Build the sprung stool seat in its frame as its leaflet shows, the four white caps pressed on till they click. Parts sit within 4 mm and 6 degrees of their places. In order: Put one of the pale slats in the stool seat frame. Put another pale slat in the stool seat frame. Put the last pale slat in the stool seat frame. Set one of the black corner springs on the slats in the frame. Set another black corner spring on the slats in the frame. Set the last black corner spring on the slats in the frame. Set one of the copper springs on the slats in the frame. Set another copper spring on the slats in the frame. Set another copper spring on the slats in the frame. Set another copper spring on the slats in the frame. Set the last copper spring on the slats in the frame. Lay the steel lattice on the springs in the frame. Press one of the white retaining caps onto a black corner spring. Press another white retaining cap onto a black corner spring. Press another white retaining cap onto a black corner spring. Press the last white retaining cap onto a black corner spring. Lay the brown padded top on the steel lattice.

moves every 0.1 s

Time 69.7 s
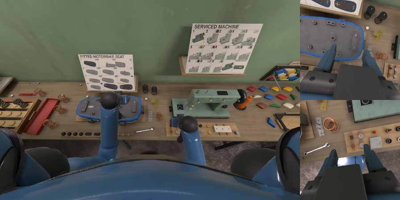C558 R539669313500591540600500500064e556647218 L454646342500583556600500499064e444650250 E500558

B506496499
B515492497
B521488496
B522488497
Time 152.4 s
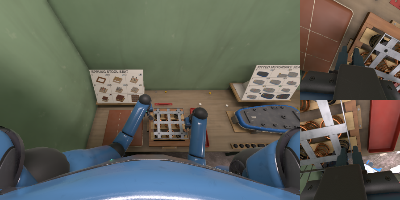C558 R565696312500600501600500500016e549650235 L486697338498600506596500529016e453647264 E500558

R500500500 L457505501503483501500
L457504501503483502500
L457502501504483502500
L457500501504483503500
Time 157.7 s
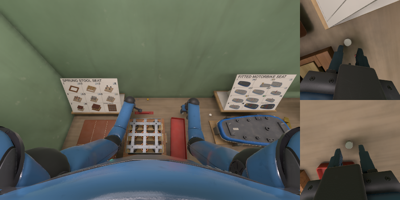C558 R572723356500599517600500499042e556646270 L451723354485598509551500586033e448645272 E500558

R499506502 L495506500
R499513504 L491513499499499500500
R499516504 L491516500
R499515504 L493516501
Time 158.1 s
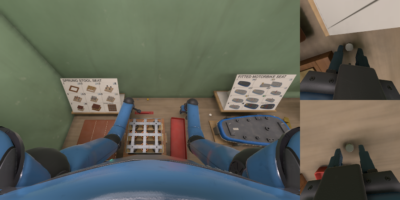C558 R572728357500599517600500499042e557645273 L448727354485598508550501587033e447645274 E500558

R499514503501500500500 L495516500
R500512502 L497514501
R500507501 L499507500
hold
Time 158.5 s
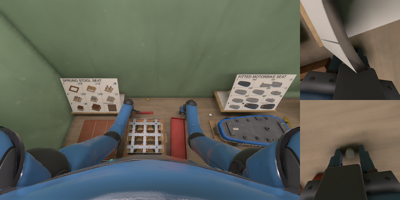C558 R572733358500598518600500499042e557644276 L447733354485598508550501587033e447644277 E500558

hold
R500499499500500500460 L500500500500500500467
R500499500500500500460
R500500500500500500460
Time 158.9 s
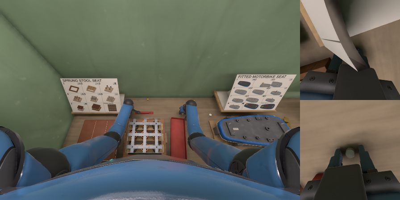C558 R572733358500598518600500499042e557644276 L447733354485598508550501587033e447644277 E500558

hold
hold
R500500500500500500469
hold
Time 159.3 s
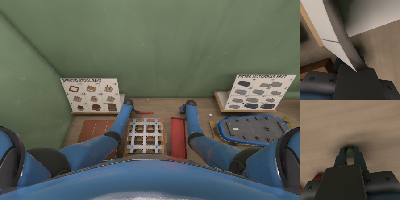C558 R572733359500598518600500499021e557644276 L447733354485598508550501587021e447644277 E500558

hold
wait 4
R497485496500499499500 L505488499501503499500
R492470492500497499500 L511476498501506499500
R480464487500496500500 L520470495500511500500
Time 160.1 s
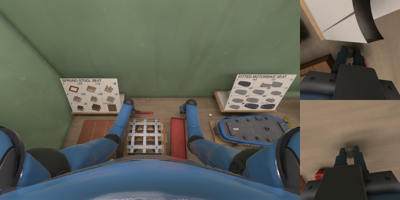C558 R570727356500598518600499502021e556646270 L449728354486599510554499584020e447645273 E500558

R469464482500496500500 L527468493500515500500
R463467479499495500500 L523470494500514500500
R459470478499495501500 L515476497499511500500
R457473478500495501500 L507487499499506500500
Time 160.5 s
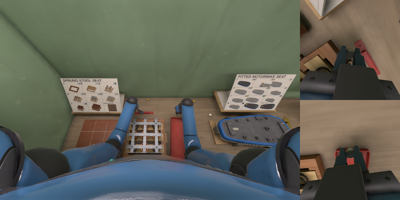C558 R555712348499598518600499508021e551649259 L459715352488598512570500572020e448647268 E500558

R456476478500495500500
R455477478499495500500 L500500500
R454478477499495501500
R453480476500495501500
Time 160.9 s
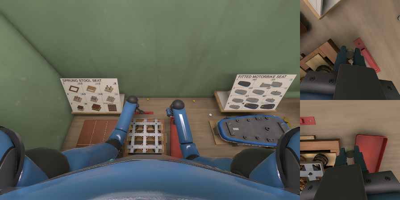C558 R535701338498598517599499516021e549650249 L459714352488599512571500571020e449647268 E500558

R453481476500495501500
R453484476499495501500
R453488478499495501500
R461496483499496501500
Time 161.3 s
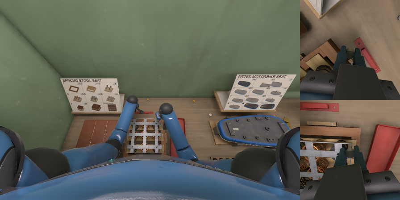C558 R515694328497598517597499523021e549650246 L459714352488599512570500571020e448647268 E500558

R472503488500497501500
R485504493
hold
hold
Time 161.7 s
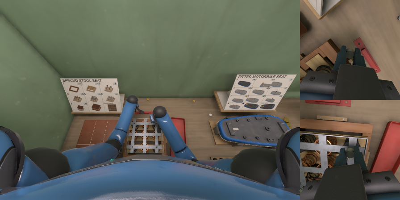C558 R507695324495598517597500526021e549650246 L459714352488599512570500571020e449647268 E500558

hold
R502506498
R503511496
R502510496
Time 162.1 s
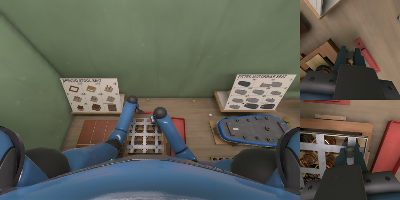C558 R508698324495598517597500526021e549651244 L459714352488599512570500571020e448647268 E500558

R500507498
R500506500
R500505500
R500503500
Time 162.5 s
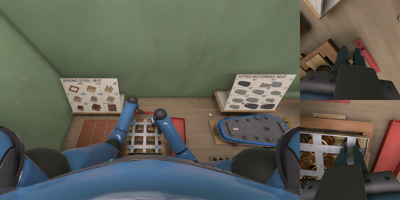C558 R508701323495598517597500526021e550651244 L459714352488599512570500571020e448647268 E500558

hold
hold
R500503500
R500506500
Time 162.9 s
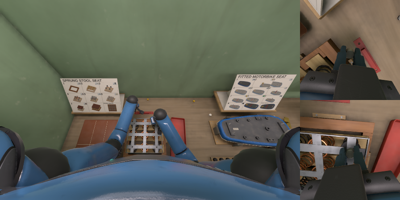C558 R508702323495598517597500526021e550651244 L459714352488599512570500571020e448647268 E500558

R500507500
R500509500
hold
hold
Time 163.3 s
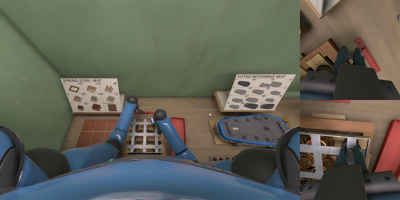C558 R508703324495598518597500526021e550651245 L459714353488598512570500571020e448647269 E500558

hold
R500505500
R501502500499500500511
R501501500
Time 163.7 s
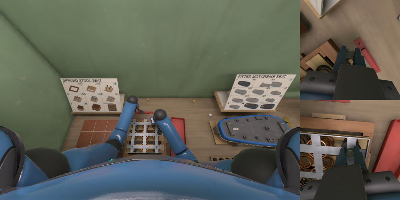C558 R508703323495598517597500526021e550651244 L459714352488599512570500571020e448647268 E500558

hold
hold
R500498500 L500498499500501500500
R501487500501500500500 L500490499500507500500
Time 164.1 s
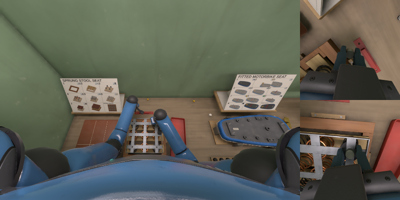C558 R508703323495598517597500526032e550651244 L459714352488599512571500571020e448647267 E500558

R503476500502500499500 L501482498500514500500
R514470503503500499500 L501479494500517500500
R525467506505500500500 L502479491500517500500
R531467507505500500500 L503481488500517500500
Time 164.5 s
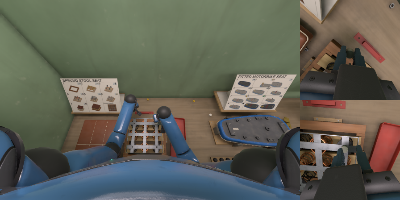C558 R514690325495597522597499526032e551651242 L460705350491598515586500552020e447648263 E500558

R534468507505500500500 L504482486500517500500
R534468508505500500500 L504485484500517500500
R533467508506500499500 L504487483500517500500
R532466508506500499500 L504488481500517500500
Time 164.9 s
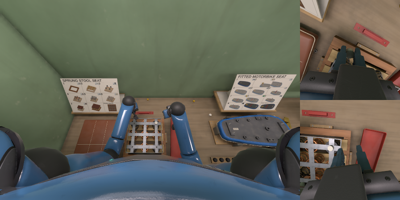C558 R529675328495595530597497526032e551651240 L461698343496598517596499527020e445650255 E500558

R530465507505500500500 L504490480500517500500
R529464507505500500500 L505492479499517501500
R527465507505500499500 L506492479499517500500
R521471506504500499500 L505494479500517500500
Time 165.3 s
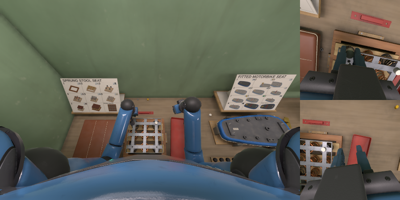C558 R542660331495593538597495526032e550651244 L464694334500599517600500501020e444650247 E500558

R514479504503500499500 L504497479500517500500
R507488502 L505503481500516500500
L504507485500514500500
L502505492500508500500
